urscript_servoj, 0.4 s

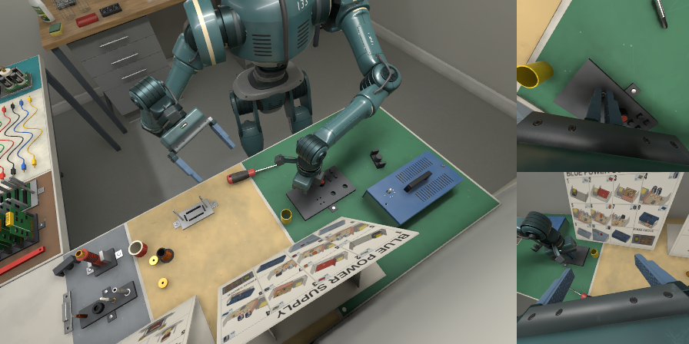R joints 16 45 19 129 -106 93 -5, 432 -294 257, 63 43 -64, 57 -82 1, 110. L joints 70 1 -82 69 -112 89 -71, 478 -57 31, 1 -1 -100, -67 75 -1, 8. Torso joints 442. Base. Camera 800 -251 747, -52 8 -85, 31 95 -9
servoj([0.2822, 0.7891, 0.3251, 2.2587, -1.8512, 1.6315, -0.0849]) # right
rq_move(0) # right
servoj([1.2193, 0.0109, -1.4396, 1.1993, -1.9481, 1.5488, -1.2444]) # left
rq_move(237) # left
set_torso([0.442])
set_base([0.000, 0.000, 0.0000])

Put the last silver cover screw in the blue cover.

servoj([1.2583, 0.0315, -1.3996, 1.2367, -1.9215, 1.6036, -1.1111]) # left
rq_move(255) # left
set_base([0.000, 0.000, -0.0001])
